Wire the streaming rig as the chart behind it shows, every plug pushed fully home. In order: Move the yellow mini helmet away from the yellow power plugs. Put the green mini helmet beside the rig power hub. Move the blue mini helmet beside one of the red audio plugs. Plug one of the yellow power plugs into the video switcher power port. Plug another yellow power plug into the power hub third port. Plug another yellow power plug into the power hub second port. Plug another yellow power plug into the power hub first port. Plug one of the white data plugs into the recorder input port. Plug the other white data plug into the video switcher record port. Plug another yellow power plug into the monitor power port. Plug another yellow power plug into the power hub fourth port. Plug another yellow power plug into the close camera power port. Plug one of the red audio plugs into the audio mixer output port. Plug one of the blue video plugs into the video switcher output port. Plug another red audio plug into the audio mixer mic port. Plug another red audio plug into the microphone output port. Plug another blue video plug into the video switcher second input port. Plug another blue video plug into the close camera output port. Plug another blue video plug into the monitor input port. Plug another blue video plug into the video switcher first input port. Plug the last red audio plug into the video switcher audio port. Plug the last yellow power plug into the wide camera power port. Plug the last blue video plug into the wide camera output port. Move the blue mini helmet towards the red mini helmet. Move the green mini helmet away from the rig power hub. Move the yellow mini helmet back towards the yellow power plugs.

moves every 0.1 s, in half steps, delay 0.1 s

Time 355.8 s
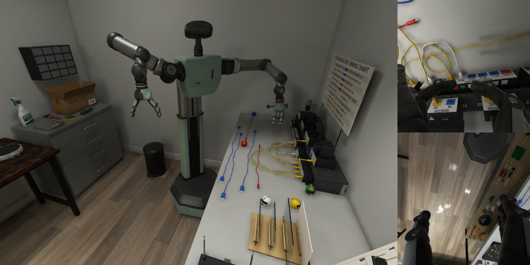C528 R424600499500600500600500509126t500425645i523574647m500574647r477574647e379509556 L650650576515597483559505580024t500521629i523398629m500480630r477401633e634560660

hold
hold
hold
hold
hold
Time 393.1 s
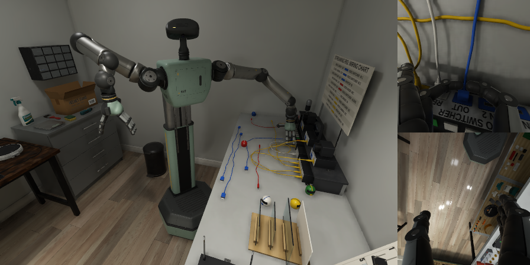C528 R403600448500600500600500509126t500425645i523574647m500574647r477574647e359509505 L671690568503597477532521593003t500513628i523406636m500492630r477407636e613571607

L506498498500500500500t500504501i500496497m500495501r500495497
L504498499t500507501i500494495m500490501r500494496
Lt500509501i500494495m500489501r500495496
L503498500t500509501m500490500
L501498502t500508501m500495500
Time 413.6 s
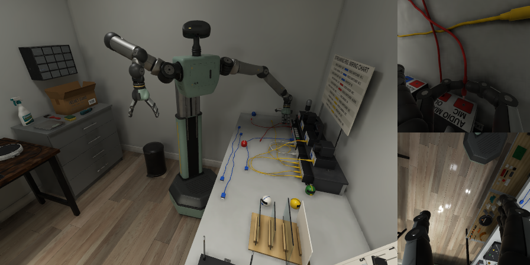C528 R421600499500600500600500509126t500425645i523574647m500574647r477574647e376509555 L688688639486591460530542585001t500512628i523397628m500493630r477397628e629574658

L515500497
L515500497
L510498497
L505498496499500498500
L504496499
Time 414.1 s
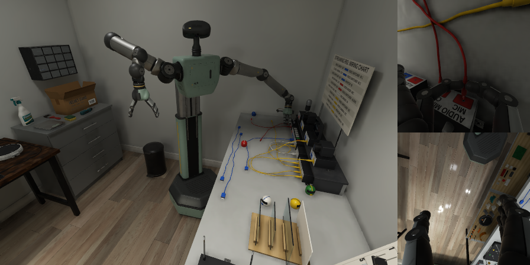C528 R421600499500600500600500509126t500425645i523574647m500574647r477574647e376509555 L691689638486591460530542585001t500512628i523397628m500493630r477397628e629580655

L504496499
L505498496
L508498494
L513496493
L516494491
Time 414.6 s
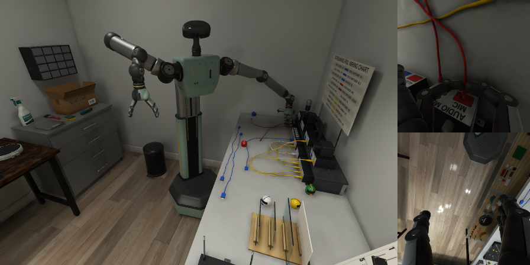C528 R421600499500600500600500509126t500425645i523574647m500574647r477574647e376509555 L693689637486591460530543585001t500512628i523397628m500493630r477397628e628583654

L517494490
L519494489500502497500
L517494490e486552463
L510496490499500498500e489536471
L509494491e494518482
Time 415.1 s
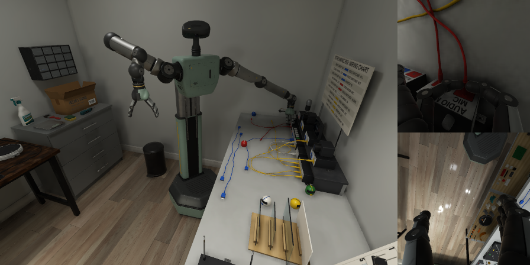C528 R421600499500600500600500509126t500425645i523574647m500574647r477574647e376509555 L696689637486591460530542586001t500512628i523397628m500493630r477397628e626594647

Le499506488
hold
hold
Lt500484490m500525480
Lt500494497m500510494
Lt500501500m500501500
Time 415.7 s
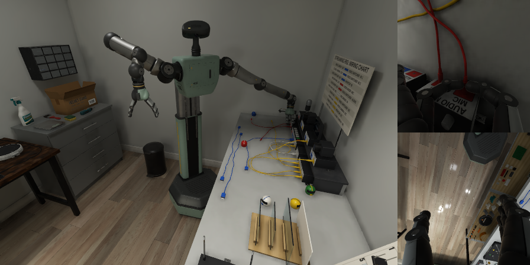C528 R421600499500600500600500509126t500425645i523574647m500574647r477574647e376509555 L696689637486591460530542586001t500512628i523397628m500493630r477397628e625597645

Lm500499500
Lt500500499
Lt500500499m500498500
Lt500502499m500497500
Lt500505500m500491500
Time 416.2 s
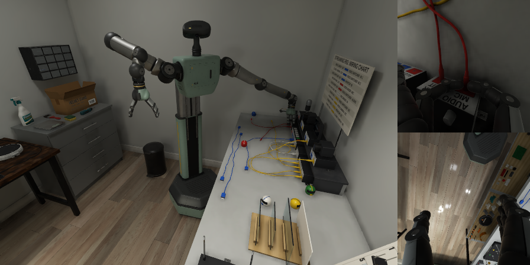C528 R421600499500600500600500509126t500425645i523574647m500574647r477574647e376509555 L698689636487591460530542586005t500515628i523397628m500492631r477397628e625597645

Lt500510500m500489500r500500501
Lt500510500i500500501
Lm500494500
Lt500501501
Lt500497501m500499500r500501501
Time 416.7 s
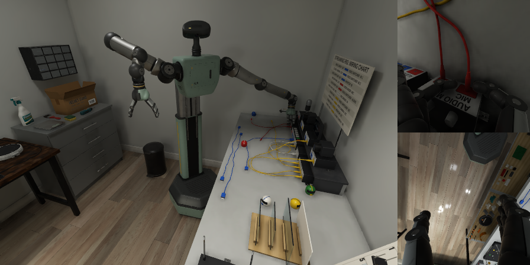C528 R421600499500600500600500509126t500425645i523574647m500574647r477574647e376509555 L697689635487591460530542585026t500525628i523397628m500481631r477396628e625597644

Lt500496501e505488506
Le509476513
hold
L497494502e508476511
L495482504e518432529
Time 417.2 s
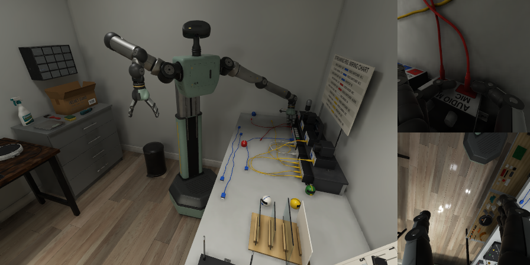C528 R421600499500600500600500509126t500425645i523574647m500574647r477574647e376509555 L697689635486591460530542585024t500522629i523397629m500480631r477397629e626593646

L489468505e524408540
L481462508500498500500e517418534
L471458511e508424541
L458454513
L450454516500502503500
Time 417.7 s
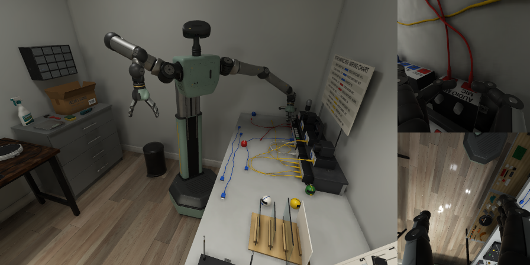C528 R421600499500600500600500509126t500425645i523574647m500574647r477574647e376509555 L694681636488591460530542586024t500522629i523397629m500480631r477397629e630573656

L441444513500508503500
L431428507499514498500
L433416492496522495500
L442412475493530490500e459474569
L446426453492538489500e467480543
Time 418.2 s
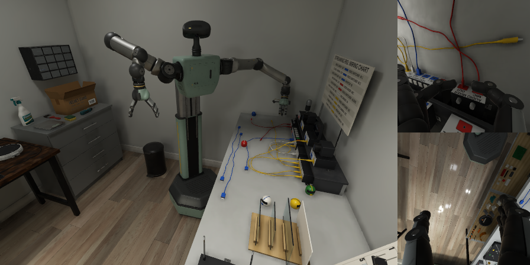C528 R421600499500600500600500509126t500425645i523574647m500574647r477574647e376509555 L679663639487591461540541582024t500522629i523397629m500480631r477397629e621561678

L442450436493542490500
L438472421497546492500
L436488421504548492500
L435496424507548490500
L433496425509550489500
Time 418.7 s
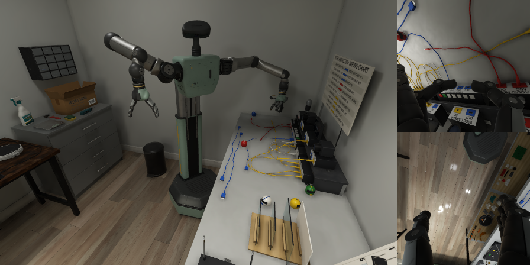C528 R421600499500600500600500509126t500425645i523574647m500574647r477574647e376509555 L663652622481591465573538558024t500522629i523397629m500480631r477397629e617557684

L433496425507550490500
L433498425506550488500
L435500426505548486500
L432498426504550485500
L435502426509550486500
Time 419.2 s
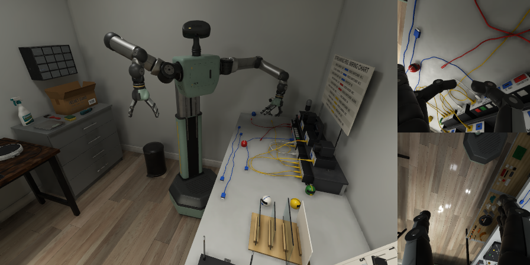C528 R421600499500600500600500509126t500425645i523574647m500574647r477574647e376509555 L644652601479596481595524519024t500522629i523397629m500480631r477397629e623558675

L433506425515550487500
L439520428515548487500e541514396
L444540436514548485500e534514389
L454560449509550486500e523516402
L465578466502550489500
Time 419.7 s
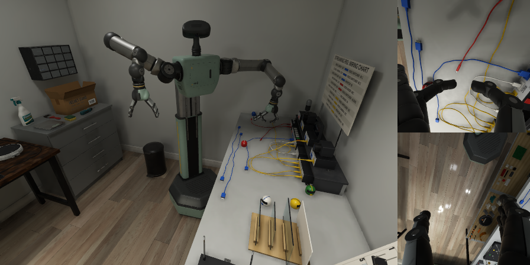C528 R421600499500600500600500509126t500425645i523574647m500574647r477574647e376509555 L627657582489599500596511475024t500522629i523397629m500480631r477397629e633561651

L478584479497542492500
L487580489496528495500
L493568493498514497500
L494556495
L495534496
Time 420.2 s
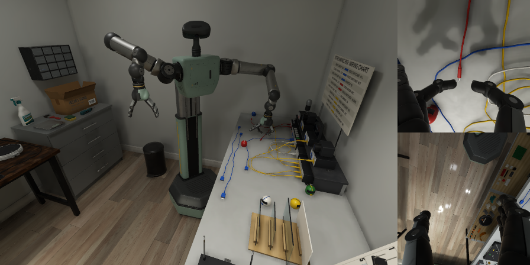C528 R421600499500600500600500509126t500425645i523574647m500574647r477574647e376509556 L621678575496600503583505445024t500522629i523397629m500480631r477397629e635569636

L497512500
hold
L498498504500500500500
hold
L498506504
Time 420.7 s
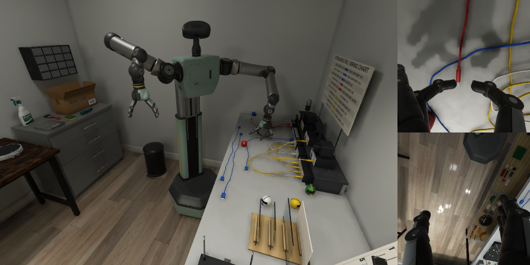C528 R421600499500600500600500509126t500425645i523574647m500574647r477574647e376509556 L621683575497600503583504445024t500522629i523397629m500480631r477397629e634571635

L496518508
L495526511
L496530508
L497528507
L498520504
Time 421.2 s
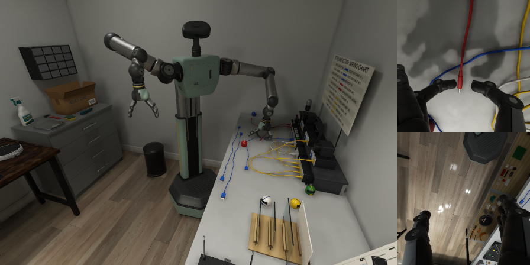C528 R421600499500600500600500509126t500425645i523574647m500574647r477574647e376509556 L620689576496600503583505445024t500522629i523397629m500480631r477397629e634573634

L498512501
hold
L497506502
Lt500501501i500501501m500503499
Lt500498500i500504504m500507497r500503503
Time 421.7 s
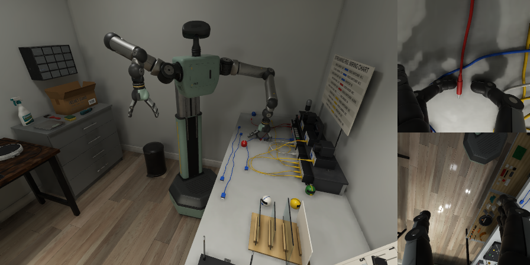C528 R421600499500600500600500509126t500425645i523574647m500574647r477574647e376509556 L620691576497600502584504445023t500521627i523397629m500480630r477397629e634575634

Lt500496499i500506505m500510496r500507506
Lt500501502i500503502m500498501r500504504
L495502506t500502503i500497497r500498498
L488500511t500504504i500495495m500493503r500494494
L486500515i500494495r500496496
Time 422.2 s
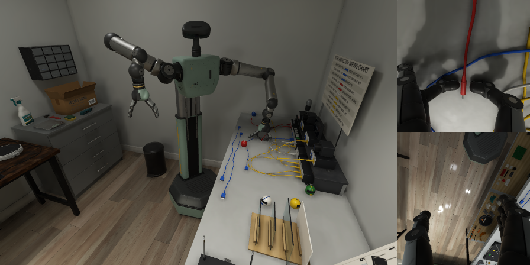C528 R421600499500600500600500509126t500425645i523574647m500574647r477574647e376509556 L620691576497600502583504445018t500520627i523403634m500484629r477402633e634575634

L489502513t500503503i500495495r500496496
L496506508i500497497
Li500497497
Lt500501503i500496496
Li500496496
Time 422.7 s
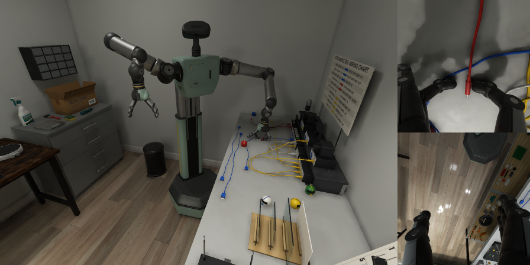C528 R421600499500600500600500509126t500425645i523574647m500574647r477574647e376509556 L618691577497600502583504445024t500522628i523401633m500480631r477401632e634574635

hold
Lt500499502m500502500r500496497
Lt500495501m500505500
Lt500495500
Lm500505500
Lm500505500
Lt500498501m500505500
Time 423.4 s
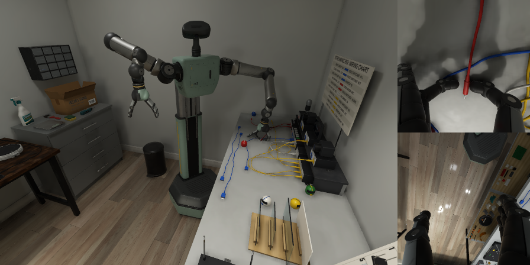C528 R421600499500600500600500509126t500425645i523574647m500574647r477574647e376509556 L618691577497600502583504445016t500518628i523402633m500485631r477398629e634575635

L496506505t500498501m500505500
Lt500497501m500505500
Lt500497501m500505500
Lt500497501m500504500
Lt500497499i500496497m500507496r500502501
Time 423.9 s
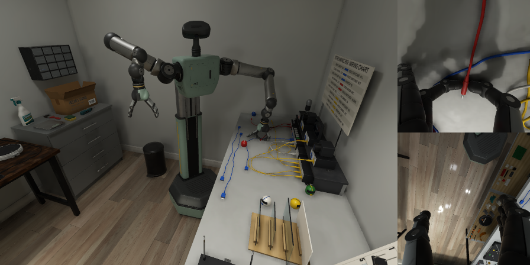C528 R421600499500600500600500509126t500425645i523574647m500574647r477574647e376509556 L618691577497600502583504445007t500516628i523402633m500491630r477397629e634575635

Lt500489493i500499499m500519485r500504504
Lt500481487i500502502m500528474r500506505
Lt500481487i500506505m500529474r500506505
L498500504t500480488i500506505m500529475r500506505
L498494504i500506505r500506505
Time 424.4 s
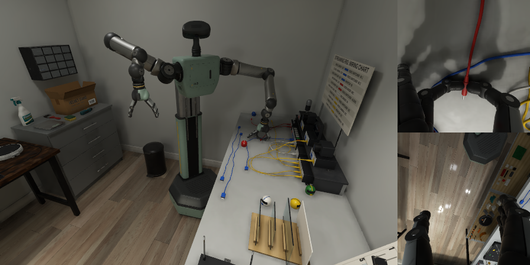C528 R421600499500600500600500509126t500425645i523574647m500574647r477574647e376509556 L618691577497600503583504445002t500513626i523402634m500494628r477402633e634575635

L500484503i500507505r500506505
L500474503t500481487m500530473r500507505
L498468501
L498464501i500504502
L498464501i500504502r500502501
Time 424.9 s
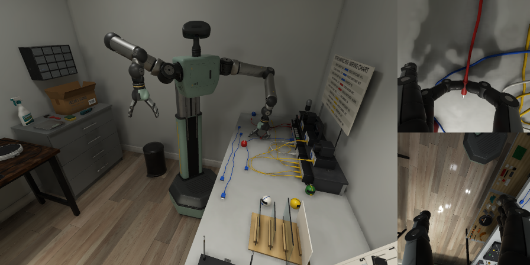C528 R421600499500600500600500509126t500425645i523574647m500574647r477574647e376509556 L618687578496600503583505445001t500512627i523410639m500493629r477410639e634573636

L498478501i500504502r500502501
Li500505503r500503502
Li500505503r500504502
hold
L502494503
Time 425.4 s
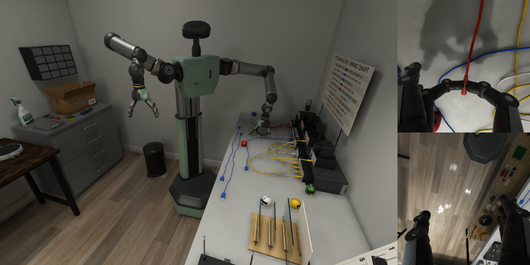C528 R421600499500600500600500509126t500425645i523574647m500574647r477574647e376509556 L618682578497600503583504445001t500512627i523417643m500493629r477414642e634571638

L519474509500496500500i500501500r500502501
L535456512500490500500r500503501
L542450514501474502500
L541452512500460503500i500502501r500503501
L541454510498454501500i500503501r500503501
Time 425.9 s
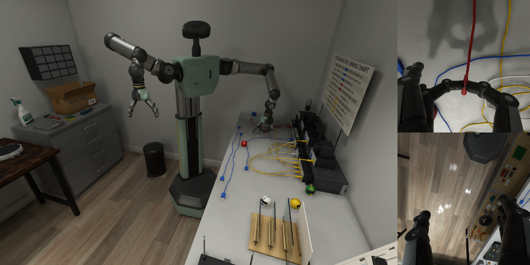C528 R421600499500600500600500509126t500425645i523574647m500574647r477574647e376509556 L625674580496600503588505454001t500512627i523419644m500493629r477419644e634567643

L541456510500452500500
L541456510500452503500
L540456508497452502500
L541458510497452502500
L541460512495452504500
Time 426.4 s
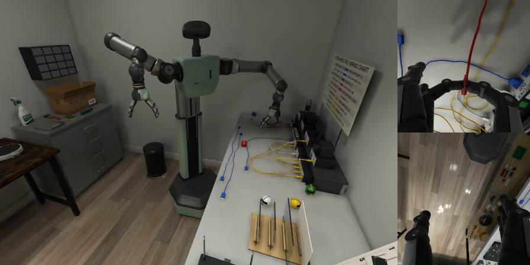C528 R421600499500600500600500509126t500425645i523574647m500574647r477574647e376509556 L637662582493600499600507497001t500512627i523422645m500493629r477422645e633563651

L544464517495452504500
L545468524497452502500
L545474529497452502500
L545482534497452502500
L544488540497452502500
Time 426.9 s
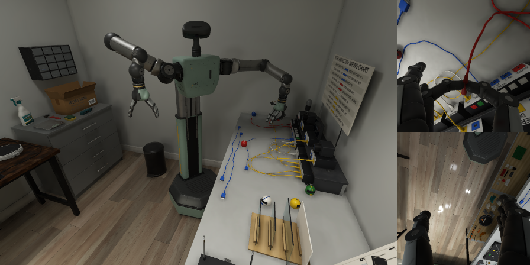C528 R421600499500600500600500509126t500425645i523574647m500574647r477574647e376509556 L649653587492599491590511541001t500512627i523422645m500493629r477422645e630561660

L543492546497452502500
L545498552497454502500
L545502556496456501500
L548504564493456500500
L555506569492460499500
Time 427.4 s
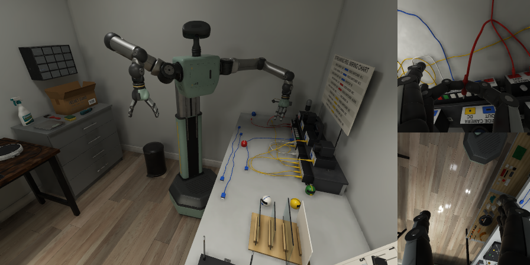C528 R421600499500600500600500509126t500425645i523574647m500574647r477574647e376509556 L662652599494599485563515576001t500512627i523422645m500493629r477422645e626559669

L559506576492466496500
L563506580494472495500
L566506581502480499500
L565508576508486504500
L567514565510490507500
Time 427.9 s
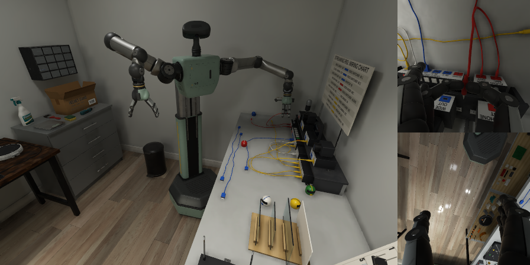C528 R421600499500600500600500509126t500425645i523574647m500574647r477574647e376509556 L680654620501598479537519591001t500512627i523422645m500493629r477422645e622557676

L565520556511492509500
L558530532509494506500e539528413
L549540509e530526412
L535536494
L523526494
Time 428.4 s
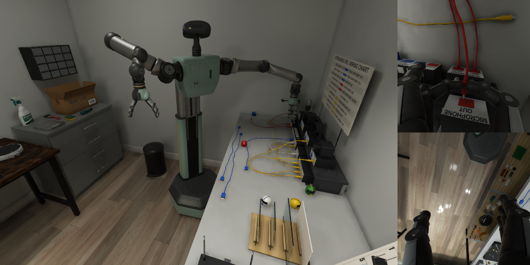C528 R421600499500600500600500509126t500425645i523574647m500574647r477574647e376509555 L697662632496599486530514594001t500512627i523422645m500493629r477422645e631564657

L510514497
hold
hold
hold
L508504504500500500500
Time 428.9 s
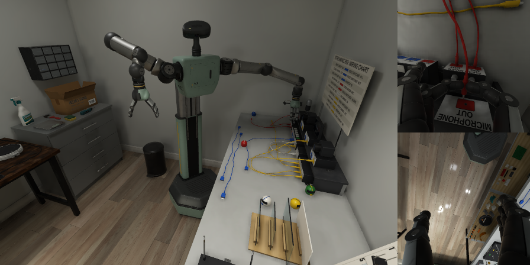C528 R421600499500600500600500509126t500425645i523574647m500574647r477574647e376509556 L700666631496599487530514594001t500512627i523422645m500493629r477422645e633567648

L519502506
L517498500
L512496496
L506496498
L503496500
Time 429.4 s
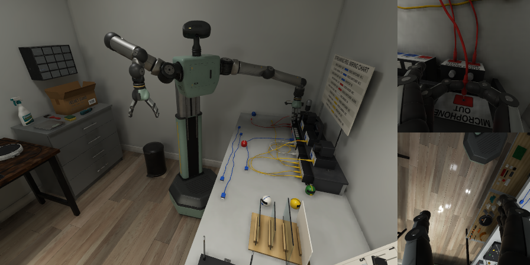C528 R421600499500600500600500509126t500425645i523574647m500574647r477574647e376509555 L704667631495599487530514594001t500512627i523422645m500493629r477422645e634572637

L504496499
L506498498
L509498496
L513496493500500497500
L519496492
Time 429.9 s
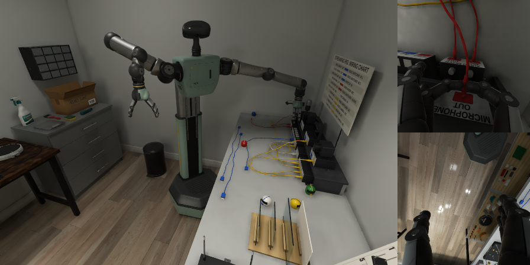C528 R421600499500600500600500509126t500425645i523574647m500574647r477574647e376509556 L705667631495599487530514594001t500512627i523422645m500493629r477422645e634575633

L522498489
L525500487
L528500487
L523500488t500481486m500531470
L519500489
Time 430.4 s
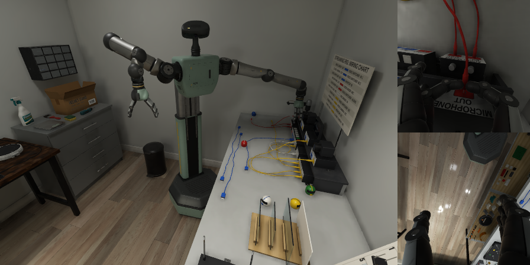C528 R420600499500600500600500509126t500425645i523574647m500574647r477574647e376509555 L708667630496599488530513595002t500513627i523422645m500493631r477422645e633577630

L515500489
hold
L507500493
L502500496
L502500496
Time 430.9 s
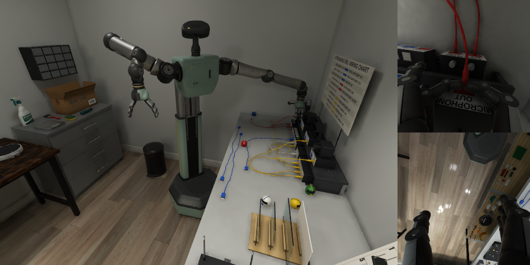C528 R420600499500600500600500509126t500425645i523574647m500574647r477574647e376509555 L709667629496599487530513595002t500513627i523422645m500493631r477422645e633578630

hold
hold
hold
L496500498
L488500501
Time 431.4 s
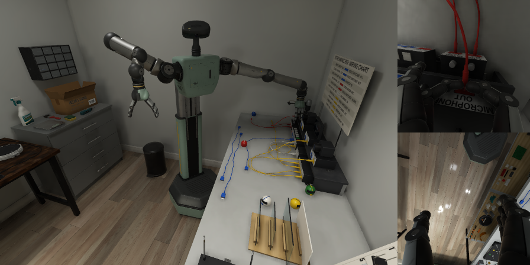C528 R421600499500600500600500509126t500425645i523574647m500574647r477574647e376509555 L709667629496599487530513595002t500513627i523422645m500493631r477422645e633577630

L482502506
L478500511
L477498512
L474498509e501488526
L476498508500500503500e501480539
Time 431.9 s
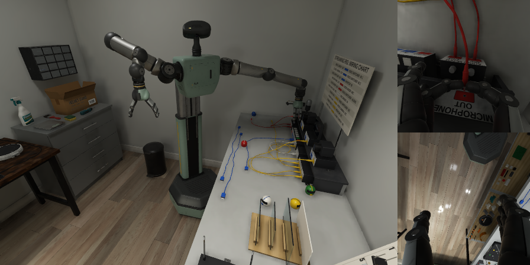C528 R421600499500600500600500509126t500425645i523574647m500574647r477574647e376509556 L706668630497599487530513594002t500513627i523422645m500493631r477422645e634574634

L479496508e499476550
L480498507
L482496506
L488496504
L494496502
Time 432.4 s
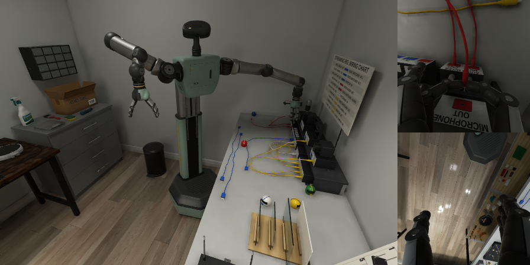C528 R421600499500600500600500509126t500425645i523574647m500574647r477574647e376509556 L701667632496599487530514594002t500513627i523422645m500493631r477422645e633569646

hold
hold
L476482508
L453466509500502500500
L436462497498506497500
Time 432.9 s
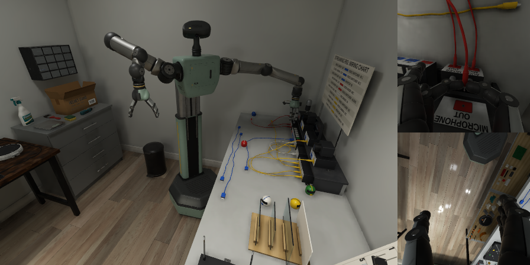C528 R421600498500600500600500509126t500425645i523574647m500574647r477574647e376509556 L699666632495599487530514594002t500513627i523422645m500493631r477422645e632567652

L425470475494508495500
L420484457494514495500
L421496438495522496500
L428504431497532500500
L433506435501542502500
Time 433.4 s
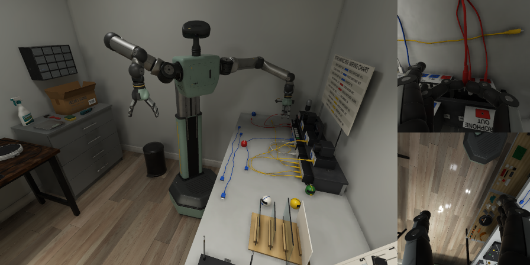C528 R421600499500600500600500509126t500425645i523574647m500574647r477574647e376509555 L679660624499599484541515590002t500513627i523422645m500493631r477422645e624558674

L442506443504550502500
L448506451506554501500
L455508458504554499500
L458508462504554499500
L460508465504556499500
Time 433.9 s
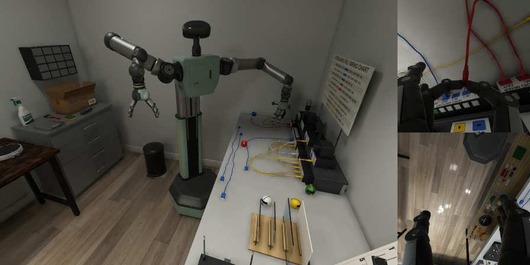C528 R421600499500600500600500509126t500425645i523574647m500574647r477574647e376509555 L664662609492599490577512562002t500513627i523422645m500493631r477422645e626559669

L462510468505556496500
L462514468503556498500
L463516470504556499500
L466518473503556498500
L464518474500556497500
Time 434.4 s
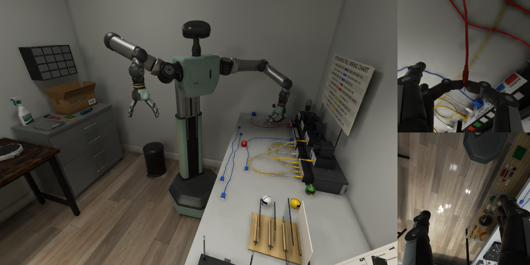C528 R421600499500600500600500509126t500425645i523574647m500574647r477574647e376509555 L654666600491600498599509514002t500513627i523422645m500493631r477422645e630563661

L464522474500556497500e511508470
L465524476500558497500e509506469
L469526478499556498500
L470532482500556500500
L471538484499556498500
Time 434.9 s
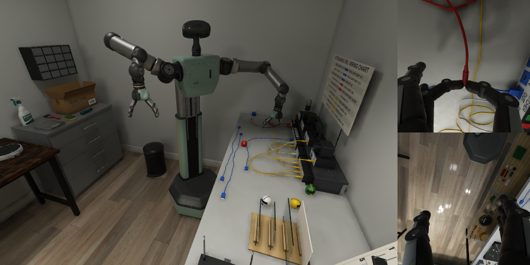C528 R421600499500600500600500509126t500425645i523574647m500574647r477574647e376509555 L644673593495600503592506461002t500513627i523422645m500493631r477422645e632565654

L474544484499552498500
L482550488499536498500
L491554494499518498500
L496546498
L498532501
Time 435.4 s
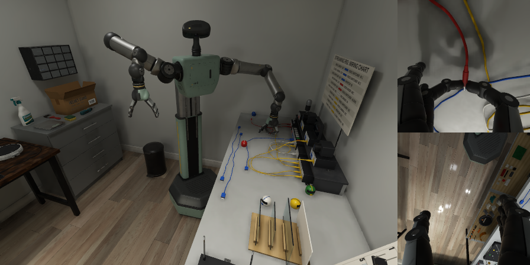C528 R421600499500600500600500509126t500425645i523574647m500574647r477574647e376509555 L639686589497600504570505429002t500513627i523422645m500493631r477422645e633571647

L497516502
L498508504
hold
hold
Lt500483488m500528475
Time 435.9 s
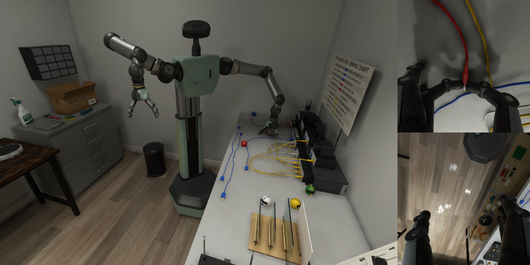C528 R421600499500600500600500509126t500425645i523574647m500574647r477574647e376509555 L639690589496600505570506429002t500513627i523421644m500493631r477420644e633573645

L498506504498500497500t500493495i500501500m500514491r500501500
Lt500501500i500501500m500501500r500501500
Li500500501m500499500r500500501
Li500500501r500500501
Lt500501500m500499500r500501501
